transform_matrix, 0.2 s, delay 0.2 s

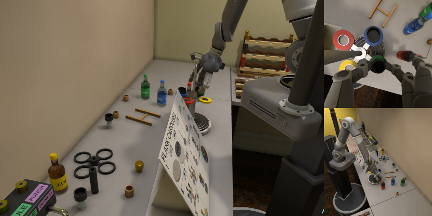R 462 130 181, 13 25 -96, 93 -38 3, 29, tips 0 -26 175, 30 95 176, 0 26 178, -30 95 177. Base. Camera -480 758 660, 80 -37 -47, -40 -91 3
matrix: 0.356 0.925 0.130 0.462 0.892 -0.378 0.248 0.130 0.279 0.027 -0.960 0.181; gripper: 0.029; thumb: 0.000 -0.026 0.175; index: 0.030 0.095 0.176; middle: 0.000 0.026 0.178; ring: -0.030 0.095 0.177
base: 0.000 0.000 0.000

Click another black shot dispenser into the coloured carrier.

matrix: 0.358 0.925 0.128 0.462 0.897 -0.378 0.229 0.131 0.260 0.033 -0.965 0.182; gripper: 0.015; thumb: 0.000 0.009 0.159; middle: 0.000 -0.029 0.146; ring: -0.030 0.095 0.176
